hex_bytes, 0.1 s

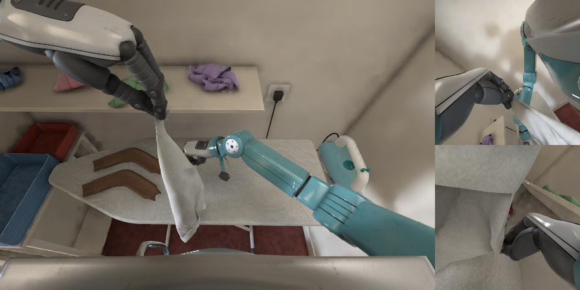R -90 587 346, -25 96 9, -91 -26 32, 0, tips 15 38 123, 21 48 125, 6 40 121. L -86 172 178, 29 96 2, -95 29 -4, 0, tips 15 -54 122, 21 -60 125, 5 -39 120. Base. Head 0 54. Camera 1586, 0 81 58, 100 0 0

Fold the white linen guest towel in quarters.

80E8047EC7BA7FA7FEFFF80080080080080080080080080079A7F37DE7F582086DFFF800800800800800800800800800800800800800800
